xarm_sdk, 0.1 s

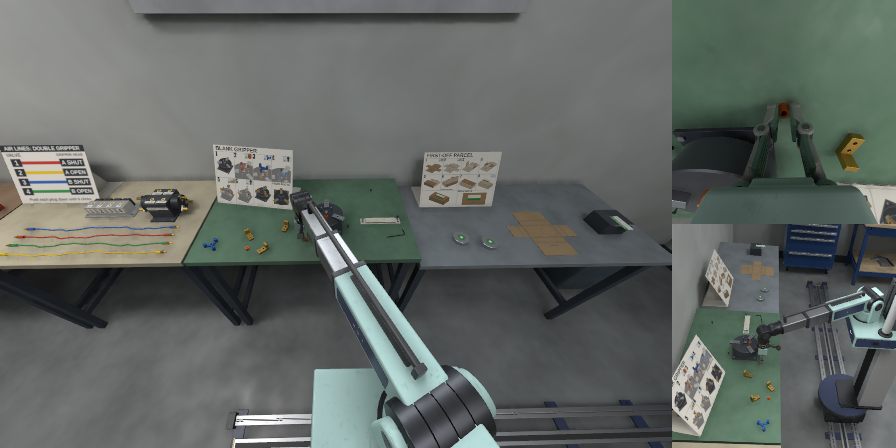R 701 297 21, 0 0 -100, -1 100 0, 14. Base. Head -1 47. Camera 35 169 821, 68 -1 -73, -2 -100 0
arm.set_servo_cartesian([700.7, 297.1, 21.1, 179.8, 0.2, -179.5])
arm.set_gripper_position(125)
base.move(0.0, 0.0, 0.0)
head.move(-0.9, 46.8)

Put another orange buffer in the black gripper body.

arm.set_servo_cartesian([700.7, 297.1, 25.5, 179.8, 0.1, -179.5])
arm.set_gripper_position(83)
base.move(0.0, -0.1, 0.0)
head.move(-0.8, 46.8)
